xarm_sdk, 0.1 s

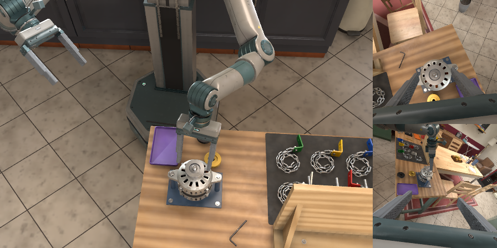R 654 -151 1262, 43 70 -56, 90 -28 34, 128. L 806 277 1060, 37 -4 -93, -13 -99 0, 91. Camera 1385 386 2215, -53 -12 -84, -18 98 -3
right.set_servo_cartesian([653.6, -151.1, 1261.6, 149.1, -48.9, 96.8])
right.set_gripper_position(850)
left.set_servo_cartesian([806.1, 277.0, 1059.7, -179.7, -21.7, -7.4])
left.set_gripper_position(604)

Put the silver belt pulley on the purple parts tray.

right.set_servo_cartesian([653.6, -151.2, 1261.7, 149.0, -48.8, 96.9])
left.set_servo_cartesian([807.2, 279.1, 1029.5, -179.8, -21.7, -7.3])
left.set_gripper_position(584)
